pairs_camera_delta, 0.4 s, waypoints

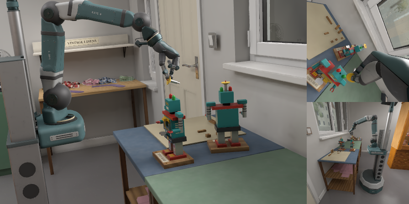R 66 -104 1385, 5 99 -11, 96 -1 29, 0, tips 15 36 125, 17 51 125, 6 44 65. Base. Camera 557, -8 -97 -22

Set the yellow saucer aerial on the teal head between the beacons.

position x=-8 y=-96 z=-22 rotation rx=-0.1 ry=+0.1 rz=+0.0 grip=+1 thumb thumb_x=+1 thumb_y=+9 thumb_z=-3 index index_x=+0 index_y=-1 index_z=-1 middle middle_x=+0 middle_y=+0 middle_z=+0 | base forward=+0 left=+0 turn_left=+0.0
